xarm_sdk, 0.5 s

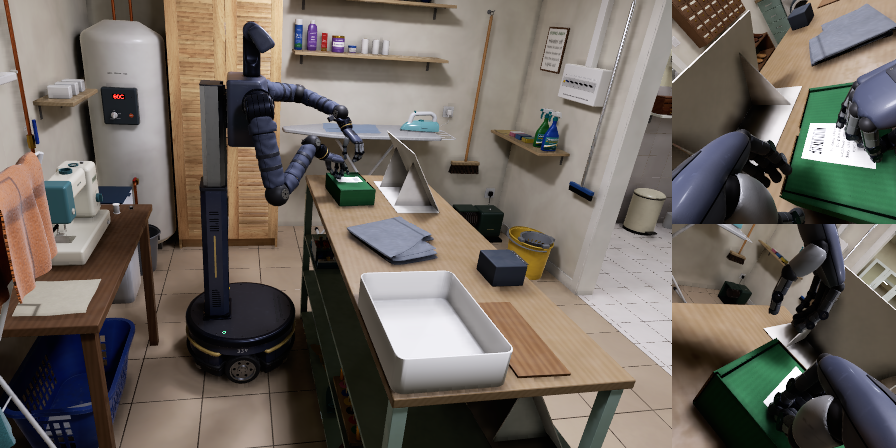R 429 7 88, 20 9 -97, 90 38 22, 0, tips 14 47 121, 24 51 126, 3 50 124, -12 51 122, -28 88 110. L 513 101 147, -11 -9 -99, -68 74 1, 36, tips 15 -21 125, 21 -73 126, 4 -72 125, -12 -73 122, -28 -75 109. Base. Camera -24 -2086 769, 20 90 -40, 98 -19 7
right.set_servo_cartesian([428.6, 7.1, 88.4, 167.0, -0.3, 113.0])
right.set_gripper_position(0)
right.move_thumb(14.3, 46.6, 120.9)
right.move_index(23.6, 50.8, 125.7)
right.move_middle(3.2, 49.8, 124.0)
right.move_ring(-12.1, 51.2, 121.6)
right.move_little(-27.6, 87.6, 109.5)
left.set_servo_cartesian([512.6, 101.5, 146.7, 179.4, -8.3, -137.3])
left.set_gripper_position(323)
left.move_thumb(14.8, -21.1, 124.6)
left.move_index(21.3, -72.8, 125.8)
left.move_middle(4.0, -72.3, 125.3)
left.move_ring(-12.2, -72.9, 121.9)
left.move_little(-28.0, -74.7, 109.4)
base.move(0.0, 0.0, 0.0)

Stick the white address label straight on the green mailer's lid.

right.set_servo_cartesian([425.9, 6.2, 77.8, 168.3, -0.4, 113.2])
right.move_thumb(17.2, 65.3, 112.0)
right.move_index(20.2, 38.2, 120.4)
right.move_middle(4.4, 43.4, 121.2)
right.move_ring(-12.2, 52.0, 121.6)
right.move_little(-27.4, 87.5, 109.5)
left.set_servo_cartesian([460.5, 107.1, 112.3, 197.7, -3.2, -169.7])
left.set_gripper_position(321)
left.move_thumb(14.8, -21.1, 123.9)
left.move_index(20.8, -73.3, 125.6)
left.move_middle(3.9, -72.3, 125.4)
left.move_little(-28.0, -74.9, 109.4)
base.move(0.1, 0.0, 0.0)
